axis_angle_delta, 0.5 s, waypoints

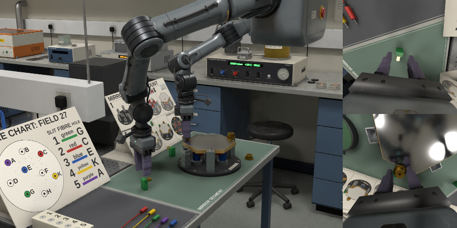R 390 15 113, 0 0 -100, -58 82 0, 38. L 383 331 76, 0 0 -100, 89 -46 0, 44. Base. Camera -481 1535 695, 51 -82 -27, -85 -52 -2

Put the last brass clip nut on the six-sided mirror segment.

right position: -0.5 -0.2 2.0; rotation: 0.00 0.01 1.00 3.0; gripper: 4.1
base: 0.0 0.0 0.0
